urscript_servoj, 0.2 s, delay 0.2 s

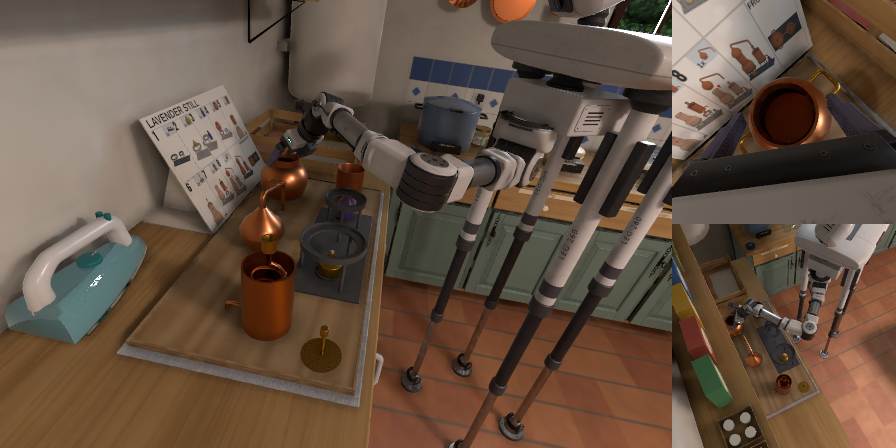R joints -23 93 84 110 103 61 -29, 698 -372 120, 29 -55 -79, -89 -46 -1, 110. Torso joints 669. Base. Camera 1006 590 524, -39 -76 -52, -91 39 11
servoj([-0.3957, 1.6211, 1.4585, 1.9200, 1.7924, 1.0623, -0.5005])
rq_move(0)
set_torso([0.669])
set_base([0.000, 0.000, 0.0000])

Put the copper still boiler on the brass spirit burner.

rq_move(86)
